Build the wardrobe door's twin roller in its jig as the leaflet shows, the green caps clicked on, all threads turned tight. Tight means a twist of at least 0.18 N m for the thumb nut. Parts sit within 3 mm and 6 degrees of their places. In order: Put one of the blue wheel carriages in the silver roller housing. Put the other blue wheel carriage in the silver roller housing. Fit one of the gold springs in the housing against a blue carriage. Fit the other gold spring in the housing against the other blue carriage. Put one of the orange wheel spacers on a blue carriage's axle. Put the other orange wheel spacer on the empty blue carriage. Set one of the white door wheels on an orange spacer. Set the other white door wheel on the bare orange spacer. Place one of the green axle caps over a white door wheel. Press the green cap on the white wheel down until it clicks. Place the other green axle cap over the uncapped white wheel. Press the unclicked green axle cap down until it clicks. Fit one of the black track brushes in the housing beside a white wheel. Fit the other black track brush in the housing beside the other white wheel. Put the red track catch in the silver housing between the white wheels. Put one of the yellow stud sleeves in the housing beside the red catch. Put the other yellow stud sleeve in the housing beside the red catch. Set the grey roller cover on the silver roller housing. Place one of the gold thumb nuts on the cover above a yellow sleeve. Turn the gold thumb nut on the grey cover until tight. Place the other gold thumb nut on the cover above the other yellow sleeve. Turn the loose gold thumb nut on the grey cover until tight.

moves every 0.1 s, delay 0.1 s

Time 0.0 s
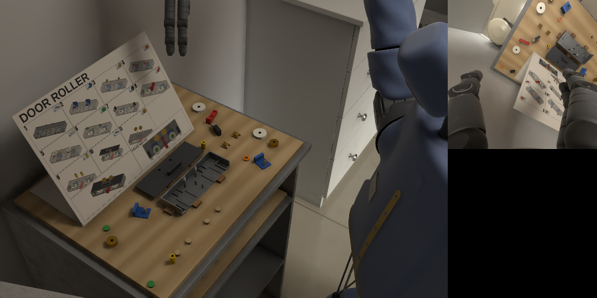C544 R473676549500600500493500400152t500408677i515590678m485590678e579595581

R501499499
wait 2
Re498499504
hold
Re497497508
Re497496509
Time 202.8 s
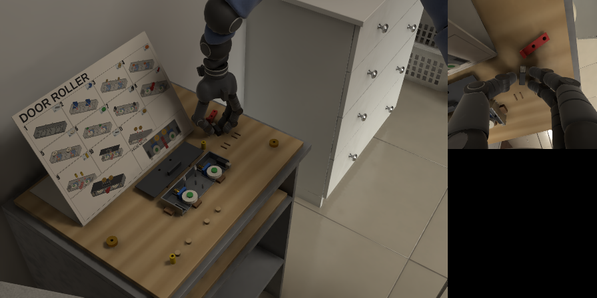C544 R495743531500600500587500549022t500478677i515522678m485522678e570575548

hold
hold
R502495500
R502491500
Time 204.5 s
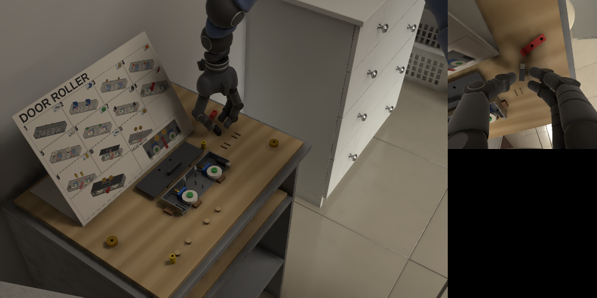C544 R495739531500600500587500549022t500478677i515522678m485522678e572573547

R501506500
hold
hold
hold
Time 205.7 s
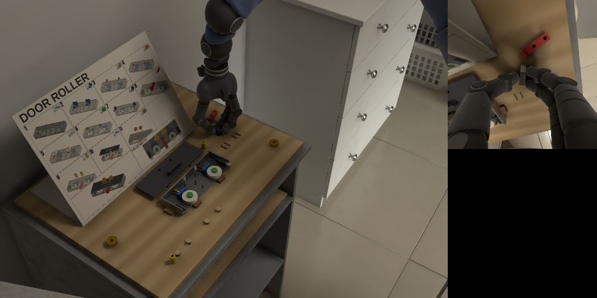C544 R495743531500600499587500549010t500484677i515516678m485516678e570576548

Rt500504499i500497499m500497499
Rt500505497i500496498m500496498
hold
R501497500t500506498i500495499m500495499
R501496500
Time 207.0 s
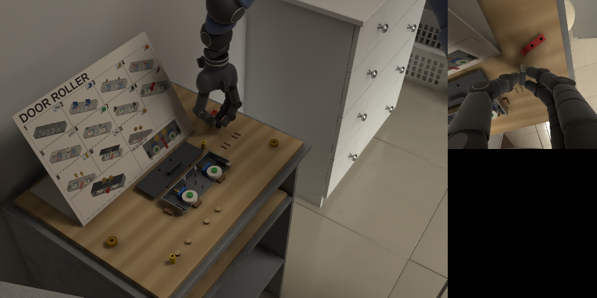C544 R495736531500600499587500549008t500484677i515515678m485515678e574571547

hold
R503494496500505500500
R505490490500512500500
R509488483500522500500
R512488476500531499500
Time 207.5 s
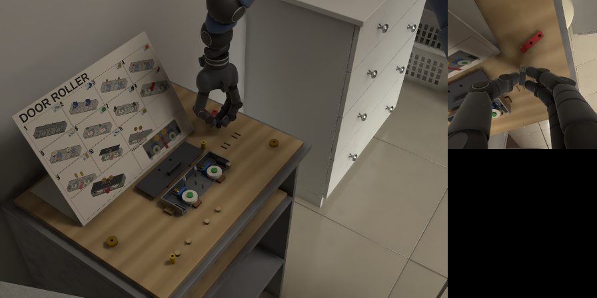C544 R496734528500600499592500538008t500484677i515515678m485515678e576570548

R513490472499537499500
R513493470499539499500
R514496469499541499500
R514497469500541499500
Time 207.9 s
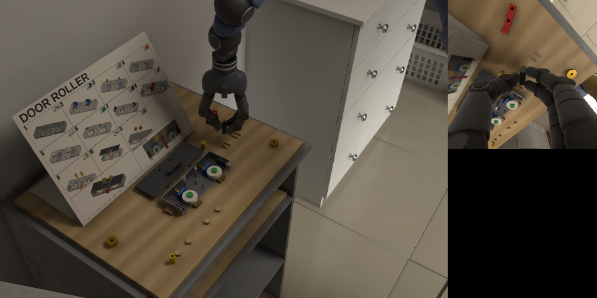C544 R501731518500600499600500492008t500484677i515515678m485515678e579572550

R514498470500540498500
R513499470499540499500
R514501470499540499500
R514502470499540499500
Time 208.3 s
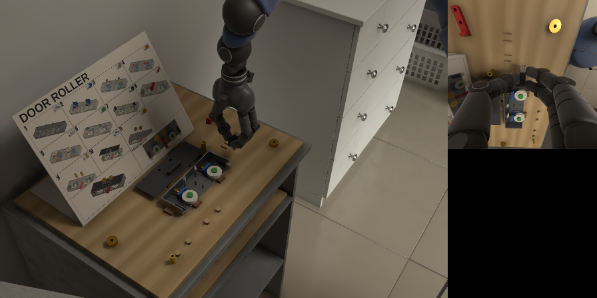C544 R507730504500600498573499431008t500484677i515515678m485515678e579578554

R513504469499541498500
R514508470499540498500
R512513474499535499500
R510518479500529499500
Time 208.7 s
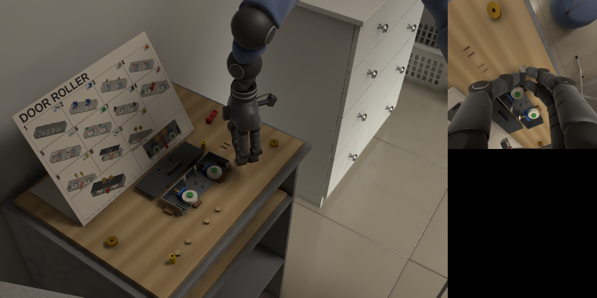C544 R512734491500600498522498402008t500484677i515515678m485515678e574586557

R507519486500518499500
R504517493500509500500
R502511497499504500500
R502505499
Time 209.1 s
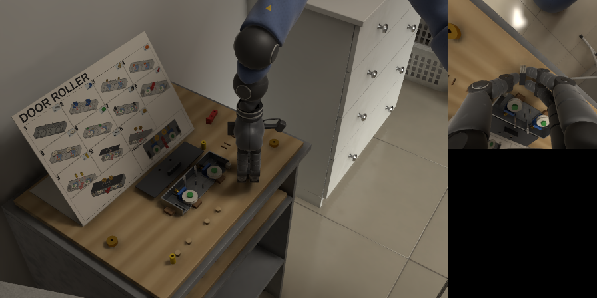C544 R514742486500600498498498400008t500484677i515515678m485515678e569592557

hold
hold
hold
Rt500503499i500498499m500498499
R501499500t500500501i500499500m500499500
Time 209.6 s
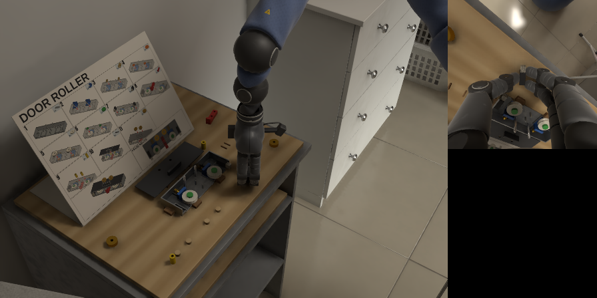C544 R514743486501600497498497400008t500484677i515515678m485515678e569592558

Rt500498500i500501500m500502500
Rt500497500i500503500m500503500
Rt500496499i500504500m500504500
Rt500496500i500505500m500504500
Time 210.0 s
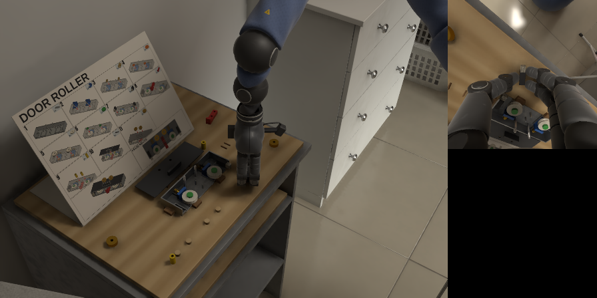C544 R514743486501600497498497400013t500482677i515517678m485517678e569592558

Rt500497500i500503500
hold
R501496499
R501493499
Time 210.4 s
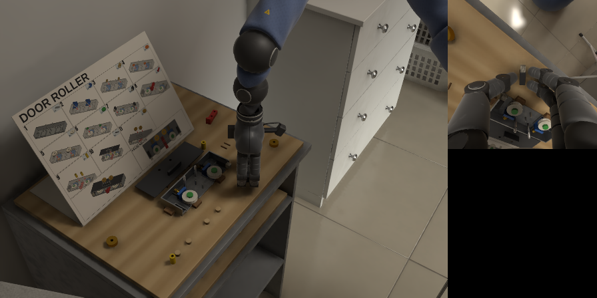C544 R514743486501600497498497400020t500478677i515520678m485520678e569592557

R501488500501497500500
R502483500501492501500
R502482499500484501500
R502485498500475502500
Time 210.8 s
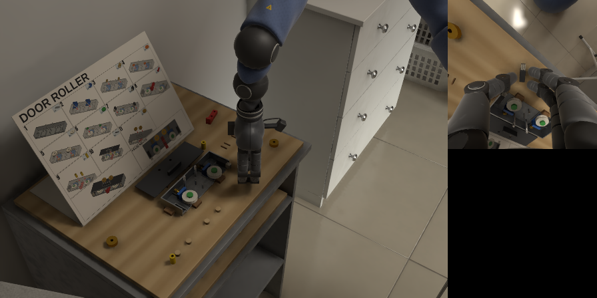C544 R514739486500600498503498400020t500478677i515520678m485520678e570590557

R502490498501467502500
R502494498502463502500
R502497498502462502500
R502498498501462502500
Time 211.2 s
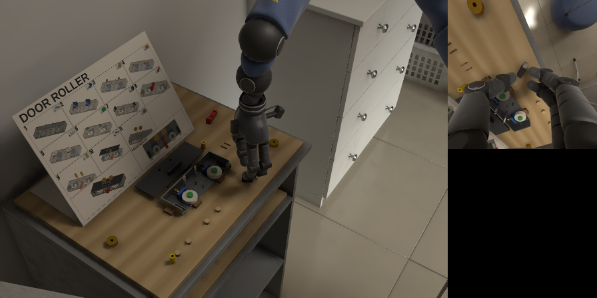C544 R515734485499600499553500415020t500478677i515520678m485520678e572585555

R503499498501462502500
R503500499502464502500
R503502499502470501500
R502502499502478501500
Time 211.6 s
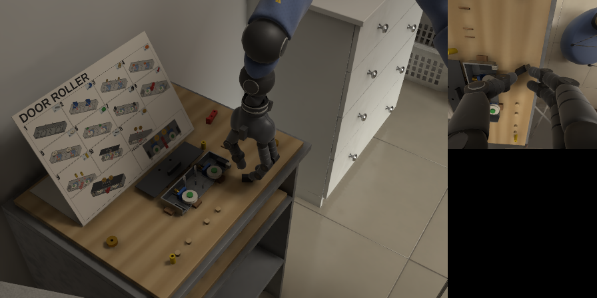C544 R515735485497600500589503454020t500478677i515520678m485520678e571584554

R501501499501487501500
hold
hold
hold
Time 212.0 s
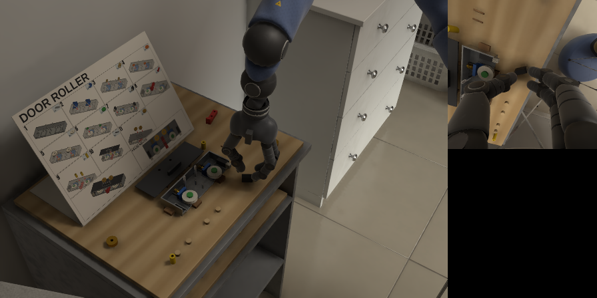C544 R515736485496600500595504469020t500478677i515520678m485520678e571584554

Rt500492500i500508500m500508500
Rt500487500i500513500m500513500
hold
hold
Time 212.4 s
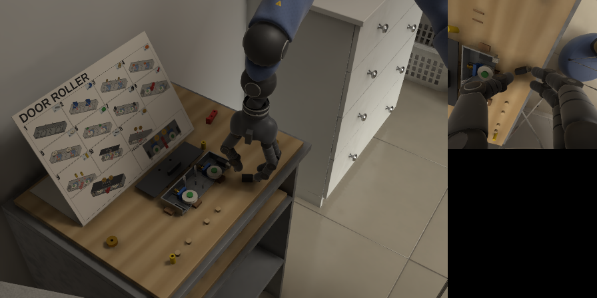C544 R515736485496600500595504469041t500467677i515531678m485531679e571584554

hold
hold
R502501499
R502504499
R502509500
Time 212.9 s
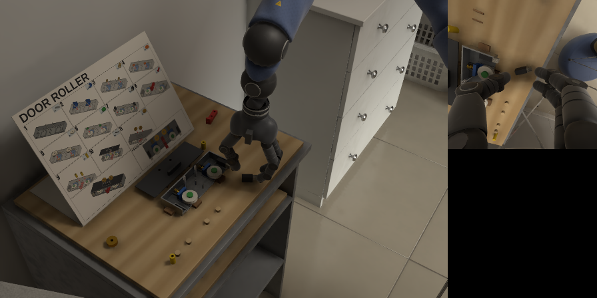C544 R515736485496600500595504469045t500465677i515533678m485533679e571584554

R501514500500499500500
R501514500
R501509499
R502504499
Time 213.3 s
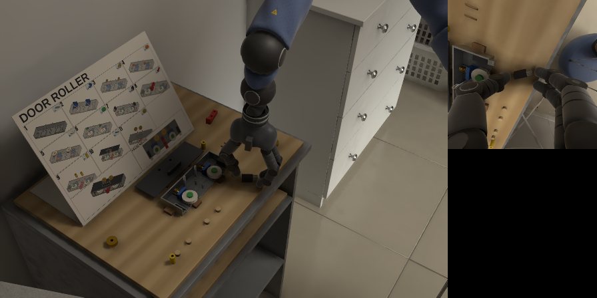C544 R515742485496600500595504470046t500465677i515533678m485533679e567589555

hold
hold
hold
R501498500t500506500i500495500m500494500
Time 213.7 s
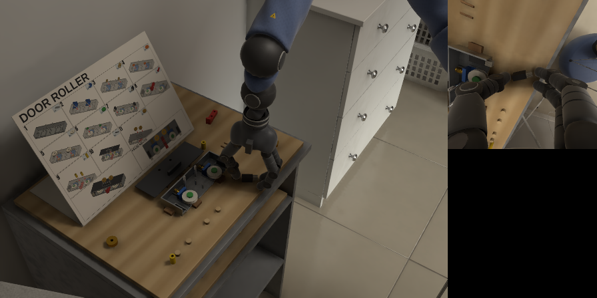C544 R516743485496600500595504470045t500465677i515533678m485533679e567589555

hold
R501498500t500506500i500495500m500494500
Rt500501500i500499500m500498500
Rt500503499i500497499m500498499
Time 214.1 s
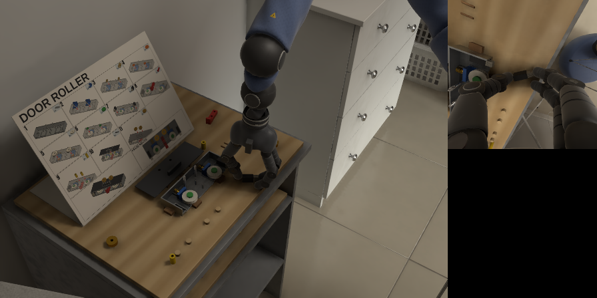C544 R516743485496600500595504470035t500471677i515529678m485527678e567589555

Rt500505499i500496499m500497499
R501497500
R501496500t500505499i500495499m500497500
R501492499i500494499
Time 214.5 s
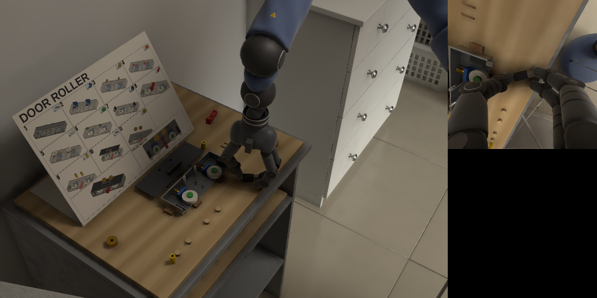C544 R515742485496600500595504470032t500472677i515529678m485525678e567588555

R501486499i500493499m500498500
R501483499t500505498m500498499
R502485499
R501490500
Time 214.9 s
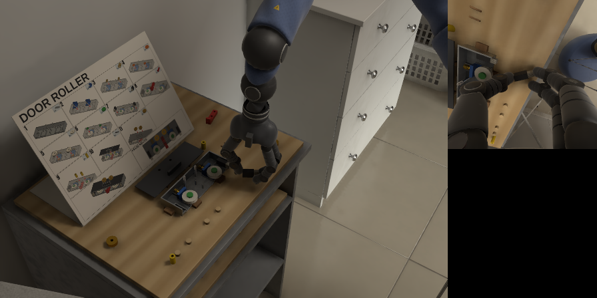C544 R516737485496600500595504470030t500473676i515529679m485522677e570585554

R501495500
R501498500
hold
hold
R496494497499502500500
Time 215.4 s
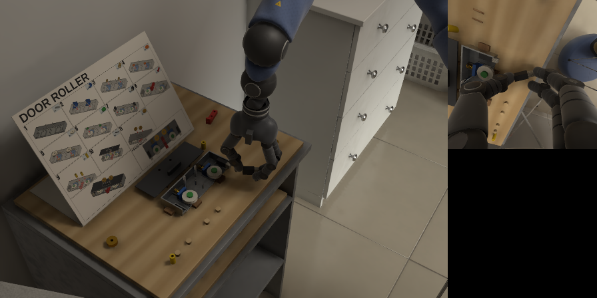C544 R515736485496600500595504470030t500473676i515530679m485522677e571584554

R489489493499505500500
R478486486498510500500
R467487480497514499500t500504499i500492497
R458490477497517499500
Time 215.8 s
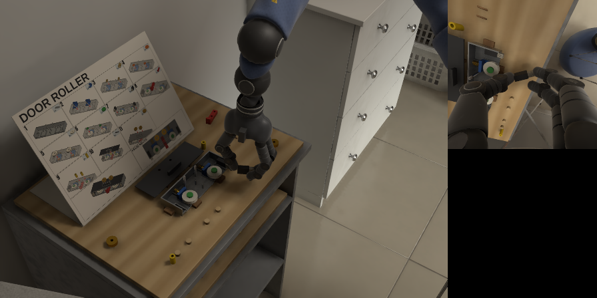C544 R508732481496600498592503460030t500473676i515530679m485522677e566587554

R455494475497519499500
R455498474497520499500
R455501474497519499500
R458506476497518499500
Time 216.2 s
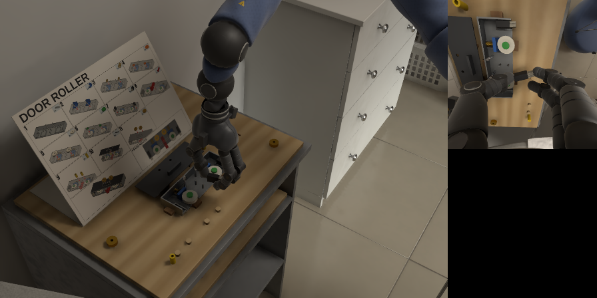C544 R489730470498600495577498436030t500473676i515529678m485522677e551603552

R463509478497516500500
R474510484498512500500
R485508490499507500500
R494504495
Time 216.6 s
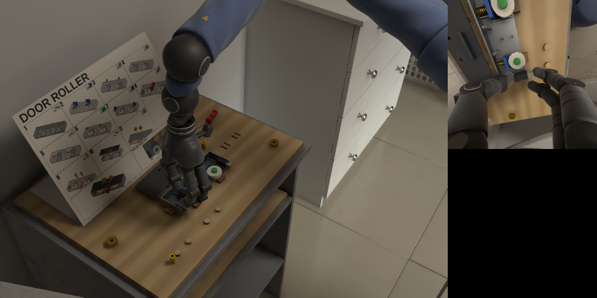C544 R474735462499600491562494422030t500473676i515529678m485522677e541619550

R499500498
hold
R501498500500500501500
hold
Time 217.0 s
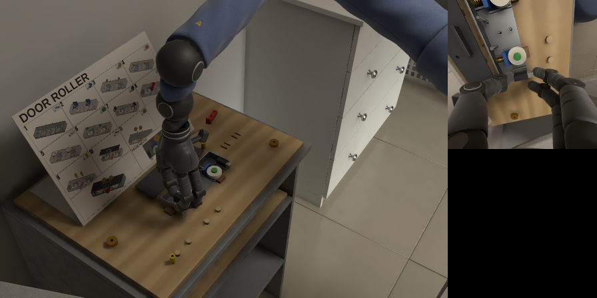C544 R473735461498600491561494421030t500473676i515529678m485522677e541620550

hold
R502501500499500501500
R502503499499500502500
R501505499499500503500
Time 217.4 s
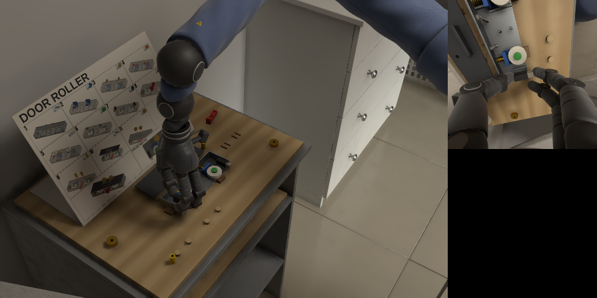C544 R473736461497600491561494421030t500473676i515529678m485522677e541620550

R501507498
R501507498
R500506499500500501500
R500504500
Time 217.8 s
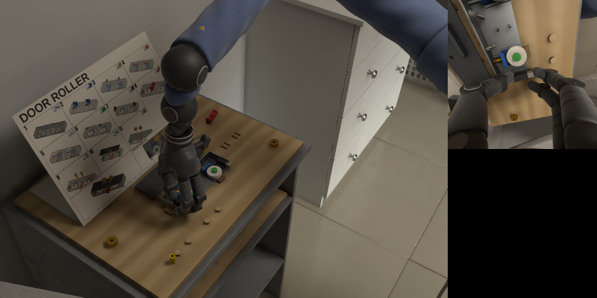C544 R473740460495599490561495421030t500473676i515529678m485522677e541621550

R500502500
R501501500501500500500
R501501500503500500500
R501501499503500500500e492508495
